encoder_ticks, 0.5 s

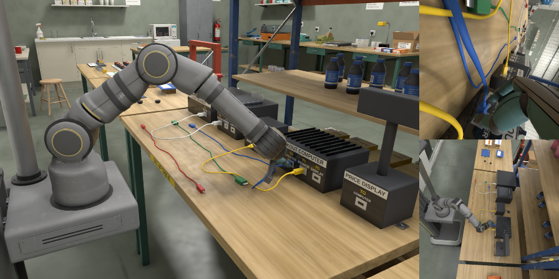R joints 19 45 -11 87 -95 -62 -13, 614 -101 41, 82 0 -58, -3 100 -4, 6, tips 16 25 104, 14 50 105, 6 38 53. Torso joints 512. Base. Camera 20 -793 444, 42 84 -35, 89 -45 0
2262,2562,1926,3041,969,1343,1900,6,16,25,104,14,50,105,6,38,53,512,0,0,2048

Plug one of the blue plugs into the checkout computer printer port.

2263,2560,1926,3045,971,1341,1895,14,16,19,104,13,58,105,6,38,54,512,0,0,2048
